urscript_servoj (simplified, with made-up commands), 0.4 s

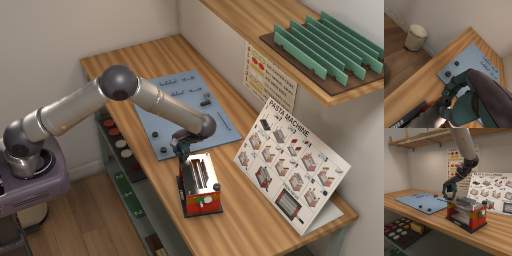R joints 23 58 14 77 24 64 -127, 556 -28 133, -1 0 -100, -16 99 0, 18, tips 14 30 124, 24 63 125, 7 62 125, -10 40 64, -21 39 57. Torso joints 841. Base. Camera 64 -1123 1290, 33 68 -65, 89 -45 -1
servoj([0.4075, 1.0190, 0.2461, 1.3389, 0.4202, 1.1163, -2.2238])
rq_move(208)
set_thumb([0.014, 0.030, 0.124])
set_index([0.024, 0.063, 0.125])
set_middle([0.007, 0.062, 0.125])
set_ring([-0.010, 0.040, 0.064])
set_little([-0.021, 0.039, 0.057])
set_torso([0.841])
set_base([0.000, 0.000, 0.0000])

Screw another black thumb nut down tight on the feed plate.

servoj([0.5322, 0.8423, 0.3401, 1.7819, 0.9679, 0.3807, -1.9532])
rq_move(248)
set_thumb([0.017, 0.047, 0.119])
set_index([0.022, 0.054, 0.123])
set_middle([0.006, 0.054, 0.122])
set_ring([-0.010, 0.040, 0.059])
set_little([-0.021, 0.040, 0.054])
set_torso([0.842])
set_base([0.000, 0.000, 0.0001])
